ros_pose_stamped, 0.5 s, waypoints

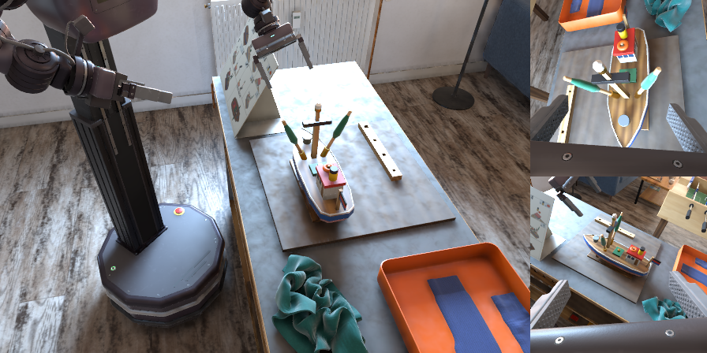R 406 -177 483, 34 79 -52, 94 -21 28, 110. L 446 247 329, 67 -21 -72, -62 -70 -37, 110. Base. Camera 1011 -621 945, -43 58 -69, 81 59 -1
right_pose: {position: {x: 0.4065, y: -0.1772, z: 0.4829}, orientation: {x: -0.637, y: -0.594, z: -0.450, w: 0.199}}
right_gripper: {position: 0.1100}
left_pose: {position: {x: 0.4464, y: 0.2469, z: 0.3289}, orientation: {x: -0.841, y: 0.388, z: -0.374, w: 0.048}}
left_gripper: {position: 0.1099}
base: {forward: 0.0000, left: 0.0000, turn_left: 0.000}

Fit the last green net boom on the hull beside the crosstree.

finished: true
